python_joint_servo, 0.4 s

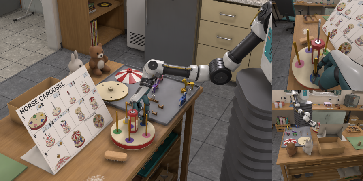R joints 26 8 72 50 -79 -22, 524 -147 874, -26 45 -85, 88 48 -1, 6, tips 15 31 124, 16 60 125, 6 45 62, -10 43 56, -22 42 51. Torso joints 455. Base. Camera 542 1182 1860, 1 -84 -54, -100 -1 0
arm.servo_j([0.454, 0.147, 1.249, 0.874, -1.372, -0.381])
arm.gripper.move(0.006)
arm.move_thumb(0.015, 0.031, 0.124)
arm.move_index(0.016, 0.060, 0.125)
arm.move_middle(0.006, 0.045, 0.062)
arm.move_ring(-0.010, 0.043, 0.056)
arm.move_little(-0.022, 0.042, 0.051)
torso.move(0.455)
base.move(0.000, 0.000, 0.000)

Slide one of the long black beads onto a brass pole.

arm.servo_j([0.454, 0.145, 1.241, 0.872, -1.365, -0.388])
arm.gripper.move(0.000)
arm.move_thumb(0.015, 0.039, 0.122)
arm.move_index(0.017, 0.051, 0.122)
arm.move_little(-0.021, 0.042, 0.051)
